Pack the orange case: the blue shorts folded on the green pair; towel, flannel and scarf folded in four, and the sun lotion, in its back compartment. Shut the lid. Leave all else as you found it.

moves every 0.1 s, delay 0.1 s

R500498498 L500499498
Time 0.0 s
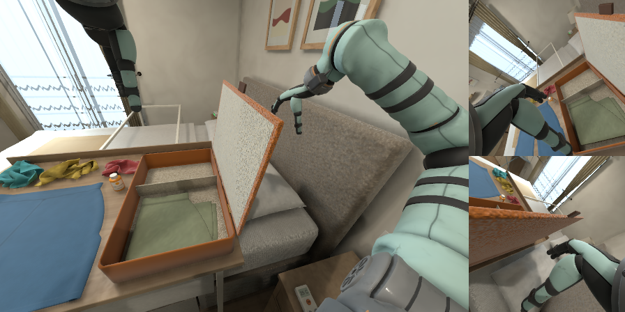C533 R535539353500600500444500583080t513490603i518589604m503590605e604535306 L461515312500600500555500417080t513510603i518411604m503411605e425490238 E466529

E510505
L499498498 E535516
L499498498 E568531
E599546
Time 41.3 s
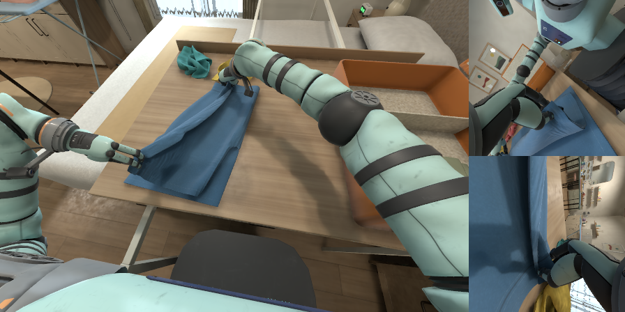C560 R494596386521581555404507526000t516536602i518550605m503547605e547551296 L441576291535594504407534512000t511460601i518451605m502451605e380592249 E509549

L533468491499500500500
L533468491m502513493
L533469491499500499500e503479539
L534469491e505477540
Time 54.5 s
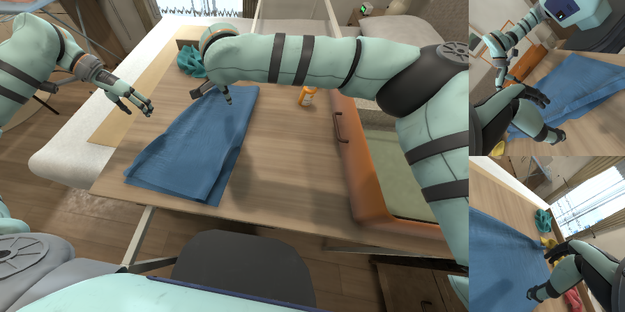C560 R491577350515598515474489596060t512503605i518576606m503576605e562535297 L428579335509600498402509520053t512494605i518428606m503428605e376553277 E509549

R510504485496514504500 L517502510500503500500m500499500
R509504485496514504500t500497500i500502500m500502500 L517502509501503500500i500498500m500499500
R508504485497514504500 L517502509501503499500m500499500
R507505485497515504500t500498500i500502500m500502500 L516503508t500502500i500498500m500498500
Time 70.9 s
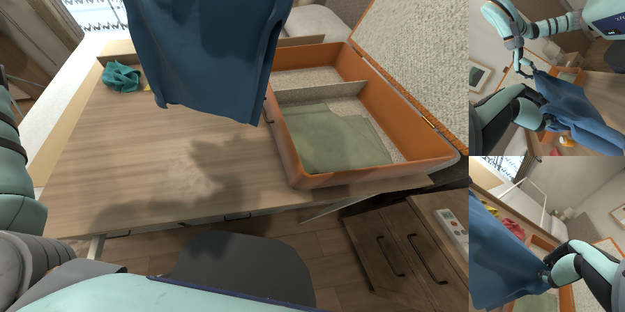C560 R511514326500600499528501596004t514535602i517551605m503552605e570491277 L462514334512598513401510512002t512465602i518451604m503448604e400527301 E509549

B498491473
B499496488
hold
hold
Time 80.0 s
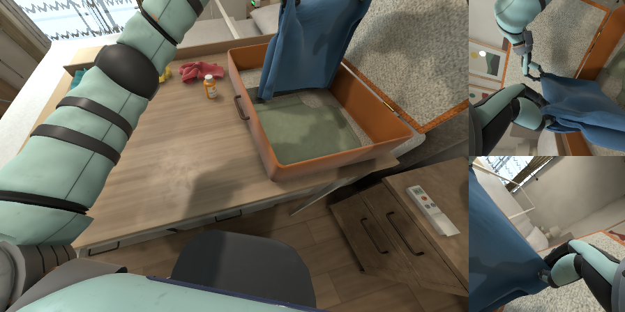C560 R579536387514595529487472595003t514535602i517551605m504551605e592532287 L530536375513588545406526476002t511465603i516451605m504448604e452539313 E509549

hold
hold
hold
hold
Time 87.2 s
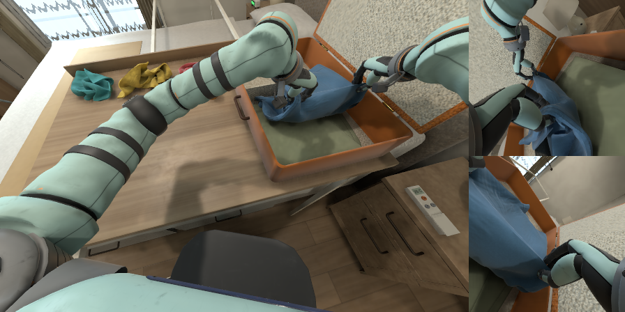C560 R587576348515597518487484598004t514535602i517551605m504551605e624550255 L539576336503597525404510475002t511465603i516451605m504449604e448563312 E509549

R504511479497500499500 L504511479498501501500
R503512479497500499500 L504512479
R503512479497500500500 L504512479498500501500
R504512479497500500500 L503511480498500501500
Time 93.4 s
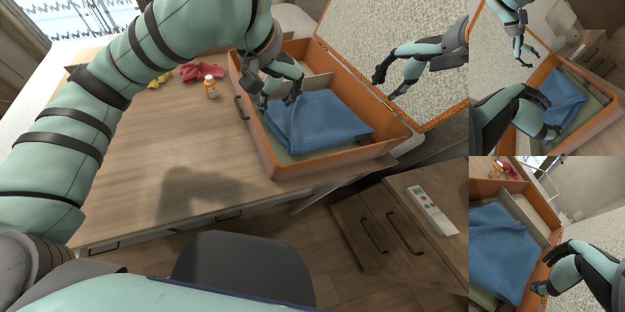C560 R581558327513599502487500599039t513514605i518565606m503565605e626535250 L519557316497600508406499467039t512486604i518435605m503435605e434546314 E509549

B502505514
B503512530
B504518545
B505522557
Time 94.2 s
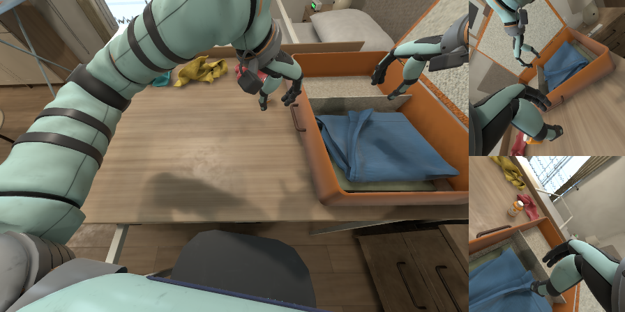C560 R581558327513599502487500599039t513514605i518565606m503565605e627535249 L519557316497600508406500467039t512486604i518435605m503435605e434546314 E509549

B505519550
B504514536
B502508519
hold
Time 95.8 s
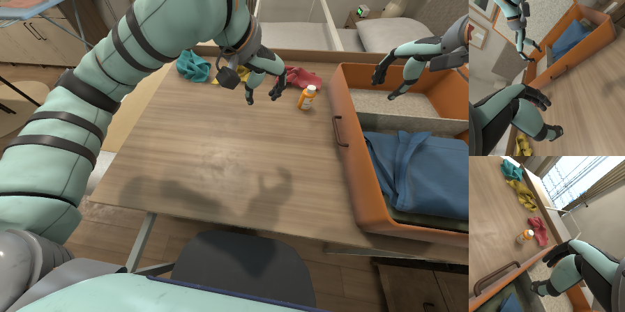C560 R581558327513599502487500599039t513514605i518565606m503565605e626535250 L511558322496599512405500468040t512487604i518434605m503434605e427548313 E509549

L466500525505501502500t500501500i500499500
L468501526506502502500
L469501527506502502500m500499500
L470501528506501502500
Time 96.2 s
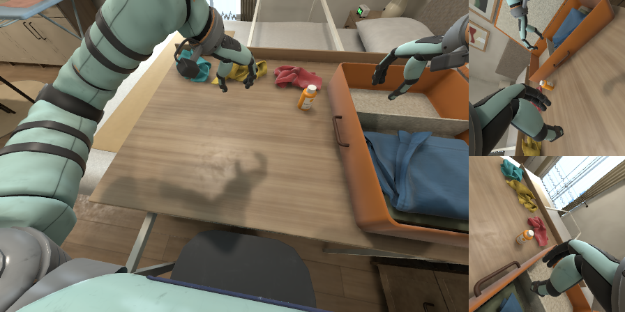C560 R581557327513599502487500599039t513514605i518565606m503565605e626535250 L497558334494598521404500470041t512488604i518434605m503434605e416552310 E509549

L471501529506501502500t501501500i500499500m500499500
L473502530507501502500e493513495
L475503531507502502500
L478505532507502502500t500501500
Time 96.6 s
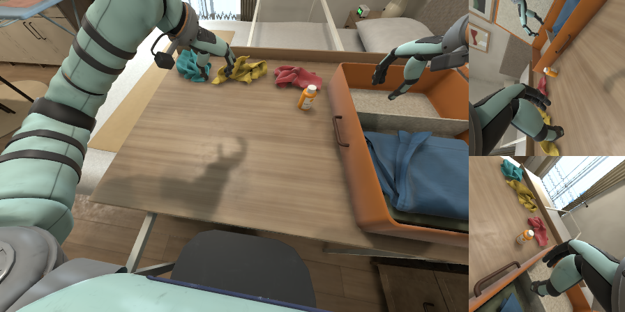C560 R581557327513599502487500599039t513513605i518565606m503565605e627535250 L483560350492595531404500473043t513488604i518433605m503433605e409558306 E509549

L480507533508501502500
L482511533508501502500
L484515532508502502500
L485518532507502502500
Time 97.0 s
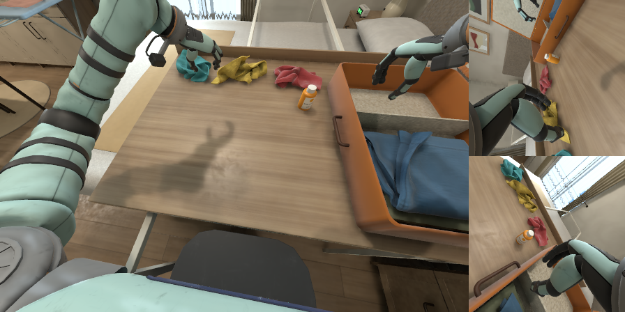C560 R581557327513599502487500599039t513513605i518565606m503565605e627535250 L476564363490591540403501475043t513489604i518433605m503433605e409562305 E509549

L487521531507501502500
L489522531507501502500e512518499
L491523531507502502500
L493523531507502502500
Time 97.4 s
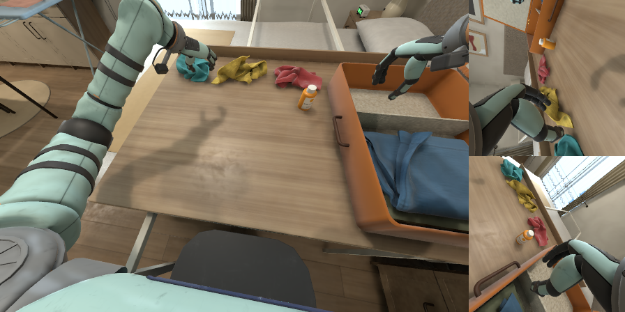C560 R581557327513599502487500599039t513513605i518565606m503565605e627535250 L469575380489586550402500478043t513489604i518433605m503433605e413571304 E509549

L495524530507501501500
L496524531506501501500
L497523530
L500518523
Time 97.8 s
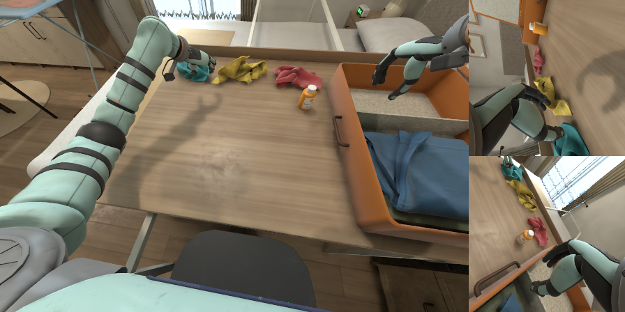C560 R581557327513599502487500599039t513513605i518565606m503565605e627535250 L467586394489582556402500480043t513489604i518433605m503433605e419573306 E509549

L501512514
L501505506
L501500501
hold
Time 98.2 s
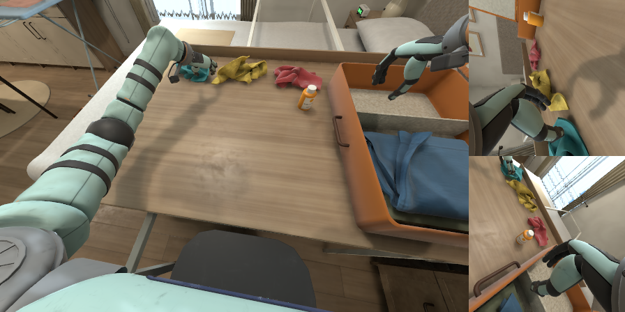C560 R581557327513599502487500599039t513513605i518565606m503565605e626535250 L467590398488582556402500480043t513489604i518433605m503433605e423573307 E509549

hold
hold
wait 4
L500501502t500497500i500501500m500501500
L499505506t500492500i500504500m500503500
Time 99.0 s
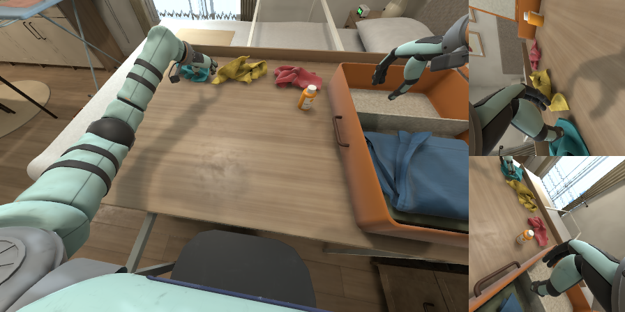C560 R581557327513599502487500599039t513514605i518565606m503565605e627535250 L468590399488582556402500480043t513489604i518433605m503433605e423573307 E509549

L498509510t500496500m500504500
L498511513t500495500i500504500
L499513514500500504500t500499500i500501500m500502500
L498512513499500507500t500497500i500502500
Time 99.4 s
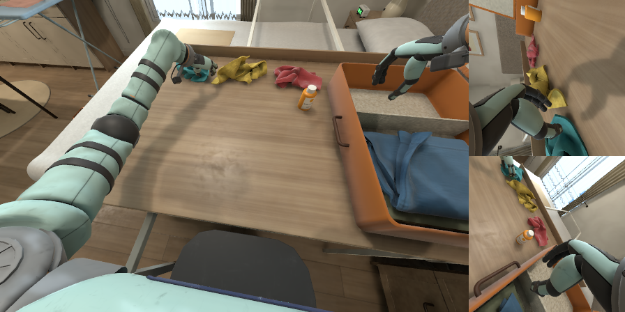C560 R581557327513599502487500599039t513513605i518565606m503565605e626535250 L467595404488582556402499480034t513483604i518437605m503436605e429570309 E509549

L499509510499500507500t500491498i499506499m500504499
L499505505499500505500t500498500i500501500m500501500
L499502501500499503500t500503500
hold
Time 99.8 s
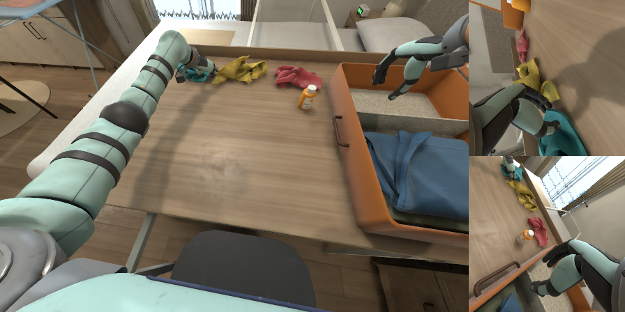C560 R581557327513599502487500599039t513514605i518565606m503565605e626535250 L466600408481582554402490480026t513479604i518440605m503439605e435565311 E509549

L499498498
hold
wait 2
Lt500498500i500502500m500503500
Li500501500m500501500
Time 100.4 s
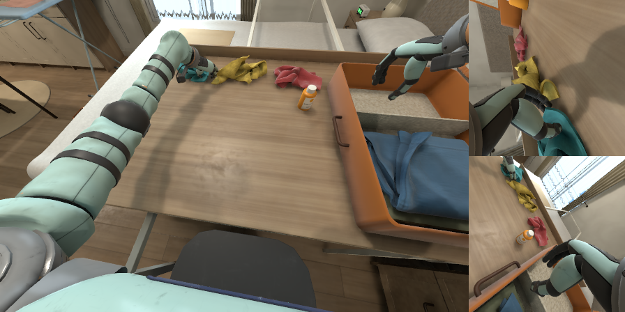C560 R581557327513599502487500599039t513514605i518565606m503565605e626535250 L466600409480581555403490480031t513483604i518439605m503439605e435565311 E509549

Lt500492499i500505499m500503499
Lt500500501i499500500m500501500
Lt500495499i500503499m500503499
Lt500501501i500500501m500501501
Lt500497499i500501500m500501500
Lt500500501i500500501m500501501
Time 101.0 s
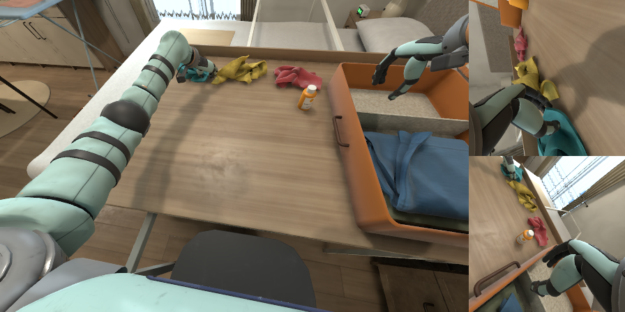C560 R581557327513599502487500599039t513513605i518565606m503565605e626535250 L466600409480581555403490480022t513477604i518442605m503442605e435565311 E509549

Lt500499500m500501500
Lt500494499i500504499m500502499
Lt500498500i500503500m500503500
Lt500501500i500501500m500501500
Lt500497499i500503499m500501499
Lt500499500i500502500m500502500
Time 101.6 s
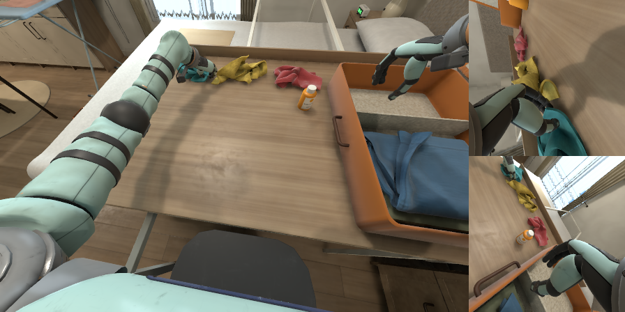C560 R581557327513599502487500599039t513514605i518565606m503565605e626535250 L466600409480581555403490480016t513474604i518446605m503445604e435565311 E509549

Lm500501500
Lt500494498i500504499m500502499
Lt500500501i500501500m500501500
Lt500499500i500501500
Lt501494499i500504499m500502500
Lt500501500i500499500m500499500
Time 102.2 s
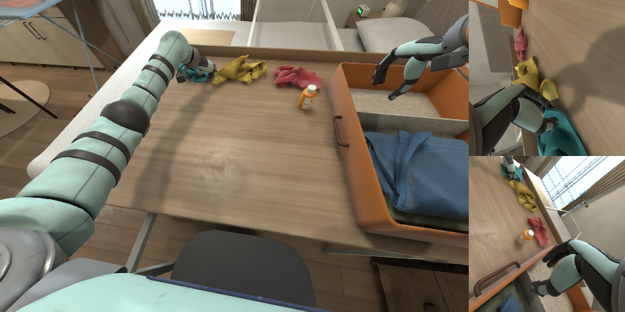C560 R581557327513599502487500599039t513514605i518565606m503565605e626535250 L466600409480581555403490480012t513472604i518448605m503447605e435565311 E509549

Lt500497499i500502500m500501500
Lt499502501i500499501m500501501
Lt499500501i500502501m500504501
Lt500500501i500501500m500501500
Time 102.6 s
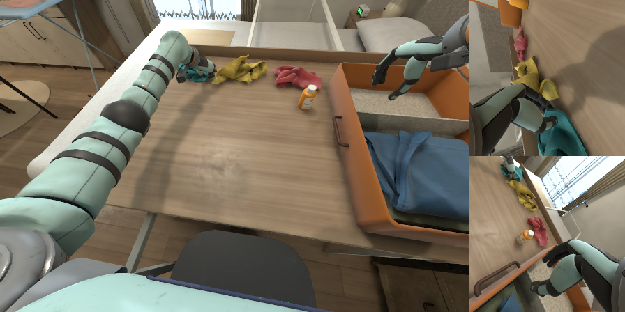C560 R581557327513599502487500599039t513514605i518565606m503565605e626535250 L466600409480581555403490480009t513470604i518450605m503448605e435565311 E509549

Lt501492498i500506498m500503499
Lt500498499i500502499
Lt501494498i500504499m500503499
Lt501489496i499508498m500504499
Lt501487495i499509497m500504498
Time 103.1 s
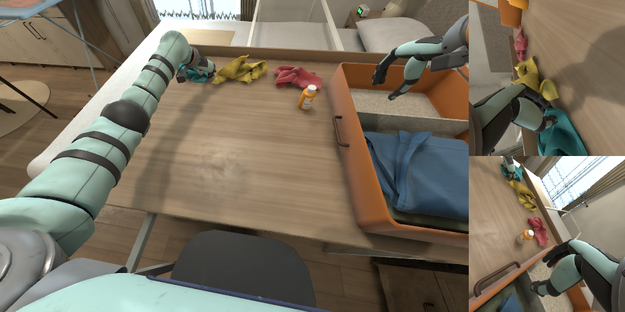C560 R581557327513599502487500599039t513514605i518565606m503565605e626535250 L466600409480581555403490480002t513468604i517453605m503453604e435565311 E509549

Lm500504499
Lt501486495i500509497
hold
Lm500503499
Lt501485494i499510496
hold
Lm501503499
hold
L499498497
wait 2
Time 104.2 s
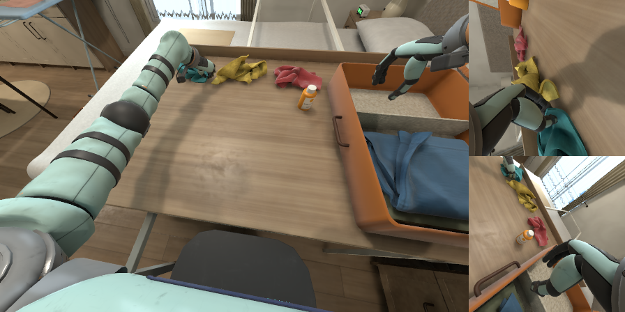C560 R581557327513599502487500599039t513513605i518565606m503565605e626535250 L466600408480581555403490480001t513468604i517453605m504454604e435565311 E509549

L499498497
hold
hold
R495498499500499502500t500499500i500501500m500501500 L495491492500499498500
R491498498499498504500t500498500i500502500m500502500 L491483484500497496500
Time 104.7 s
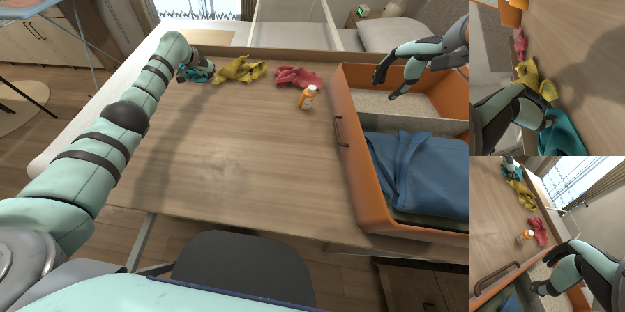C560 R581557327513599502487500599039t513513605i518565606m503565605e626535250 L466599408480581555403490480001t513468604i517453605m504454604e432567311 E509549

R487498498499497506500 L487475477500496495500
R484498498499496508500t500498500i500502500m500502500 L485469473499495494500
R484498498499496508500 L488465472498494493500
R484498498499496507500t500498500i500502500m500502500 L492463472497493494500
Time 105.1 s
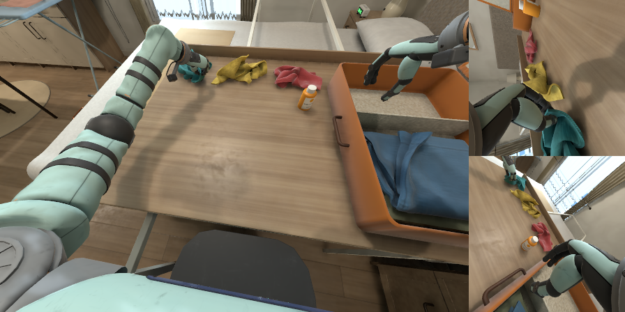C560 R575557326503600500482500598043t512512605i518567606m503567605e626536251 L461588398483583553404497473001t513468604i517453605m504454604e419572306 E509549

R485499498499496507500t500498500 L494462474496492495500
R485499498499496506500t500498500i500502500m500502500 L495461475495492495500
R485498498498496506500t500498500m500502500 L496459476494492495500
R485498499498496506500t500497500i500502500m500502500 L497459477494491495500
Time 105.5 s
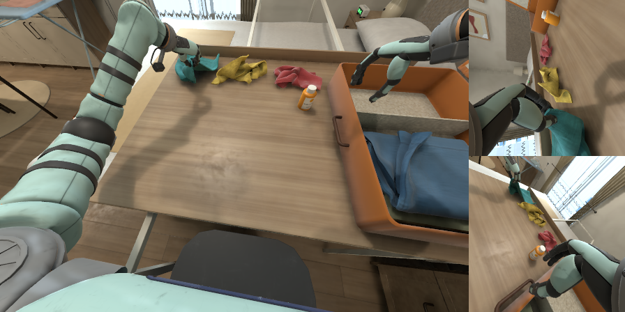C560 R569557326494600499476500597047t512510605i518569606m503569605e626537253 L459574388484587547407502463001t513468604i517453605m504454604e412569305 E509549

R486499499499497506500i500502500m500502500 L497459478494491496500
R487499498499497506500t500497500i500503500m500503500 L496459478494492496500
R487498498499496506500 L497459477495491494500
R487498498498496506500t500498500i500502500m500502500 L498459477495490493500
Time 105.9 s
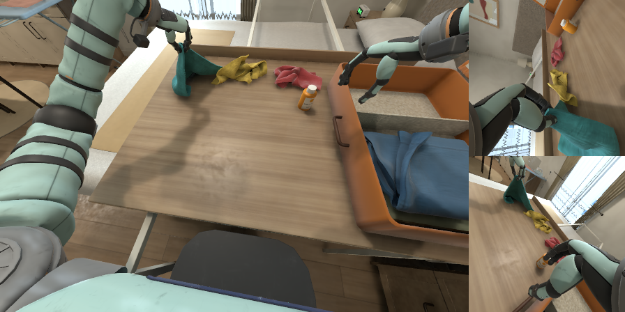C560 R563557326486599496471500596052t512507605i518572606m503572605e625539255 L458557378484591537413505451001t512468604i517453605m504454604e408559305 E509549

R487499498498497506500 L501460476495489493500
R488499498498497505500t500498500i500502500m500502500 L505461476495489492500e498475501
R489499498498496505500 L508461476495489492500e501476501
R489499498498496506500t500497500i500503500m500503500 L510462476495489492500
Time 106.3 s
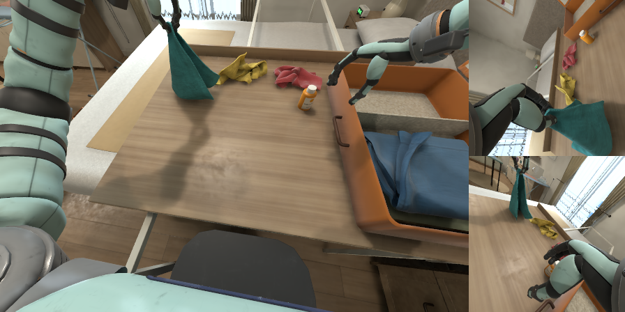C560 R557557325478597492466500594056t512505605i518574606m503574605e624541258 L458540368489595528423510437001t512468604i517453605m504454604e404548305 E509549

R488499498498496506500 L512462477496489492500
R488499498498496506500 L513462478496488492500
R488498498498497506500 L515463479497488491500
R486499497497497507500 L516464480498487491500
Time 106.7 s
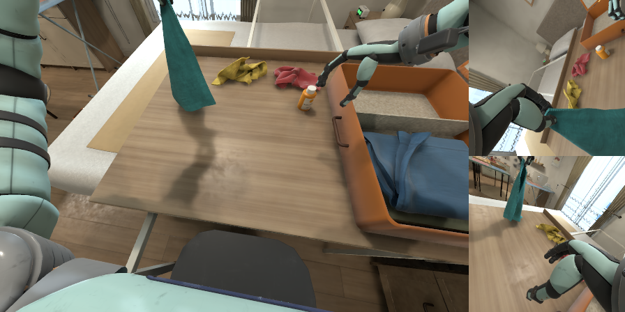C559 R551558325469594486460500592061t512503605i518576606m503576605e622544261 L465522357497598520439514422001t512468604i517454605m504454604e405531305 E509549

R486499496497497507500 L518465480499487491500
R487499496497498507500 L520466482500488491500
R489499497498498506500 L518473485500491493500
R492499498499498504500 L513482490500493496500e513488502
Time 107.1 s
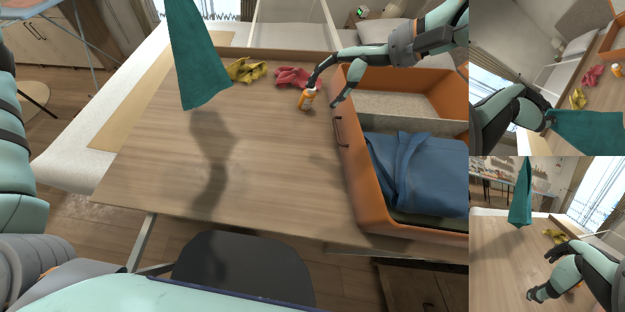C559 R545558324460589480456500590061t512502605i518576606m503576605e621547263 L473508350506598519457520412001t511468604i517454605m504454604e409519303 E509549

L506490495500496497500
R498498499
Lm500504498
hold
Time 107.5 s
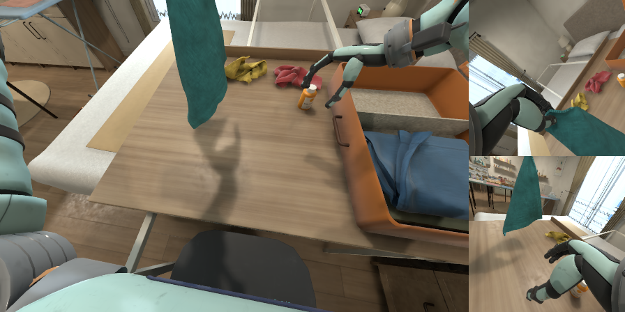C560 R543557323458588479455499589061t512502605i518576606m503576605e620547263 L476504348508598519462521410001t511468604i517454605m504454604e411517303 E509549

hold
hold
L500499499
R501499499 L500499500
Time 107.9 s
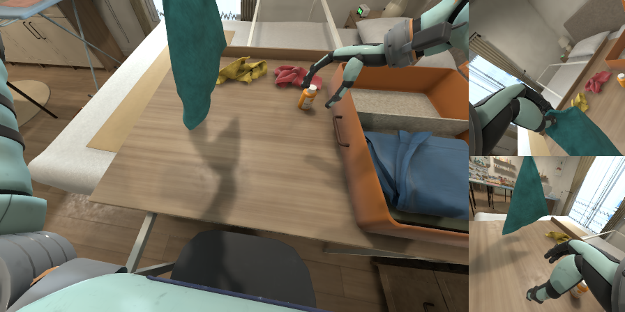C560 R543557323458588479455499589061t512502605i518576606m503576605e620547263 L476504348508598519462521410001t511468604i517454605m504454604e411517304 E509549

L500499499
hold
hold
hold
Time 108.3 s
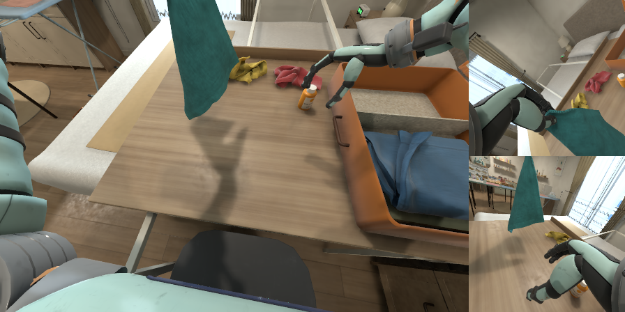C560 R543557323458588479455499589061t512502605i518576606m503576605e620547263 L476505348508598519461521410001t511468604i517454605m504454604e411517304 E509549

hold
hold
hold
hold
